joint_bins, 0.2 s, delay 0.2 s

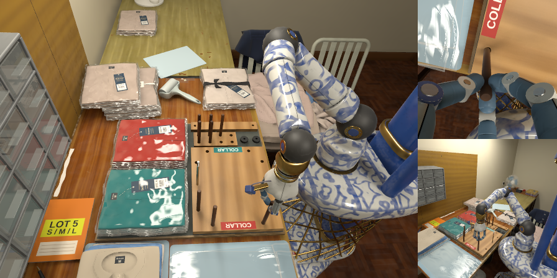R joints 34 57 97 125 121 -77 17, 352 190 160, 0 0 -100, -31 -95 0, 6, tips 0 -13 146, 9 5 146, -9 5 146. Torso joints 500. Base. Camera 609 549 856, -12 -66 -74, -99 11 5

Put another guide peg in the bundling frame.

127 129 123 130 124 132 129 0 128 128 128 128 128 128 128 128 128 128 128 128 128
